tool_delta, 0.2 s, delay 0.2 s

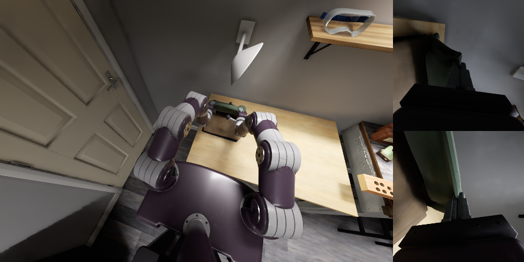R 312 741 592, 22 28 93, 8 -96 27, 7. L 119 740 654, 36 27 89, 8 -96 26, 5. Base. Head 20 60. Camera 1710, 0 87 49, 100 0 0

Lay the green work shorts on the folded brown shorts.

R502492484502499500499 L500492485502501500502 B500500500
